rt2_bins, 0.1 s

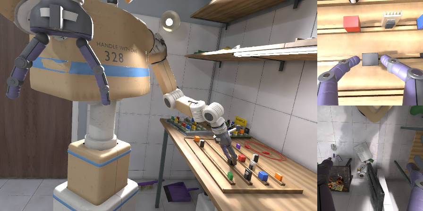R 241 -343 1139, 0 0 -100, 77 64 0, 126, tips 0 -74 146, 0 74 147. L 462 324 843, 40 32 -86, 62 -78 0, 36, tips 0 27 146, 0 -26 147. Base. Camera 546 -554 1204, -47 86 -19, 86 49 11

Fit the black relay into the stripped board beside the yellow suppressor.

0 128 128 128 128 128 128 0 128 128 128 128 128 128 128 128 128 128 128 128 202 128 127 128 128 129 128 128 128 128
